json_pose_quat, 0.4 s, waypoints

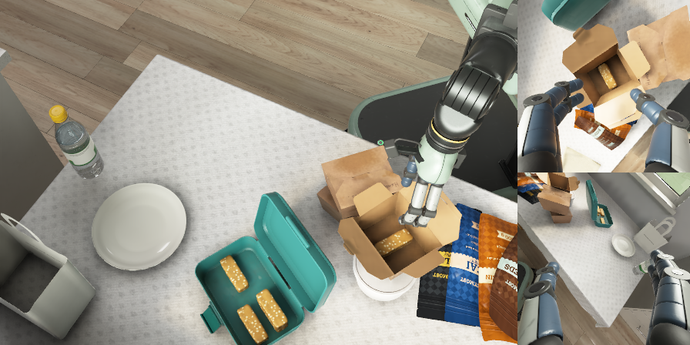R 637 -49 323, 23 79 -57, 91 4 42, 126, tips 0 -75 146, 12 74 147, -12 74 147. L 437 483 218, 27 12 -96, -33 -92 -21, 67, tips 0 48 146, 12 -37 147, -12 -37 147. Camera 746 887 1134, -8 -50 -86, -96 26 -7
{"right": {"position": [0.637, -0.049, 0.323], "rotation": [0.171, -0.542, -0.699, -0.434], "gripper": 0.126, "thumb": [0.000, -0.075, 0.146], "index": [0.012, 0.074, 0.147], "middle": [-0.012, 0.074, 0.147]}, "left": {"position": [0.437, 0.483, 0.218], "rotation": [0.085, -0.972, 0.180, -0.122], "gripper": 0.067, "thumb": [0.000, 0.048, 0.146], "index": [0.012, -0.037, 0.147], "middle": [-0.012, -0.037, 0.147]}}

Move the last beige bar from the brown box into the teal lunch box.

{"right": {"position": [0.637, -0.048, 0.323]}, "left": {"position": [0.440, 0.486, 0.195], "rotation": [0.124, -0.971, 0.190, -0.071], "gripper": 0.056, "thumb": [0.000, 0.037, 0.145], "index": [0.012, -0.030, 0.146], "middle": [-0.012, -0.030, 0.146]}}
